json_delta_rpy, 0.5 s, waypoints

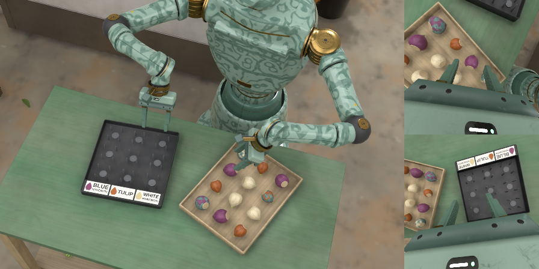R 595 -151 198, 47 13 -87, 25 -97 0, 63. L 546 131 121, 17 -43 -89, -93 -37 0, 57. Base. Camera 1446 366 1739, -49 -20 -85, -43 90 3

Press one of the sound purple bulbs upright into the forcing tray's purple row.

{"right": {"position": {"x": -0.9, "y": 0.1, "z": -18.7}, "rotation": {"roll": -0.2, "pitch": -0.4, "yaw": 0.0}}, "left": {"position": {"x": -1.5, "y": 0.4, "z": -19.1}, "rotation": {"roll": -0.2, "pitch": -0.4, "yaw": 0.0}}, "base": {"forward": -0.1, "left": 0.0, "turn_left": 0.0}}
